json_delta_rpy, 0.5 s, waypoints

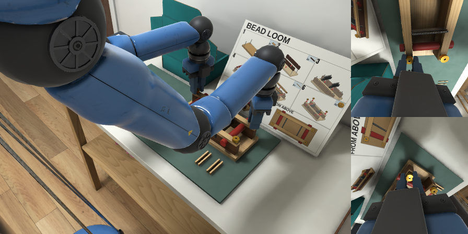R 606 -204 92, 0 -1 -100, -73 -69 0, 19. L 610 31 93, 0 0 -100, -96 27 0, 19. Base. Camera -16 -481 734, 51 51 -69, 70 -72 -1

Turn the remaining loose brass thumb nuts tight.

{"right": {"position": {"x": -0.2, "y": 0.3, "z": 0.9}, "rotation": {"roll": 0.1, "pitch": -0.3, "yaw": -43.1}, "grip": 0.32}, "left": {"position": {"x": 0.2, "y": -0.1, "z": -0.5}, "rotation": {"roll": 0.0, "pitch": 0.1, "yaw": -44.0}, "grip": 0.32}, "base": {"forward": 0.0, "left": 0.1, "turn_left": 0.0}}
